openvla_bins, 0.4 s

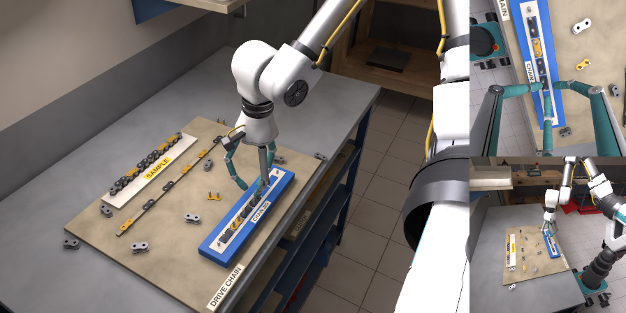R 42 67 875, 0 76 65, -30 -62 72, 24, tips 0 -18 199, 16 9 199, -16 9 200. Base. Camera 694, -3 -76 -65

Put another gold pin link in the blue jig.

108 124 133 129 170 163 35 128 128 128 128 128 128 128 128 128 128 128 128
